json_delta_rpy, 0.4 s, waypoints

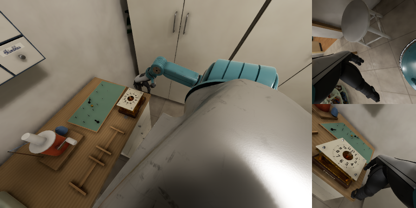R 428 -385 858, 0 0 -100, 98 21 0, 51, tips 15 1 125, 15 92 126, 6 43 74. L 103 306 611, -63 -10 -77, -52 -68 51, 96, tips 15 12 123, 21 -106 124, 4 -106 125. Base. Camera 103 -59 1364, 31 -46 -83, -83 -56 0

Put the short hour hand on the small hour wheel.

{"right": {"position": {"x": 0.2, "y": 2.1, "z": 18.7}, "rotation": {"roll": 0.0, "pitch": 0.0, "yaw": 0.3}, "grip": 0.47, "thumb": {"thumb_x": 0.0, "thumb_y": 5.0, "thumb_z": -3.5}, "index": {"index_x": 0.5, "index_y": -7.5, "index_z": -8.0}, "middle": {"middle_x": 0.0, "middle_y": 0.7, "middle_z": -0.6}}}
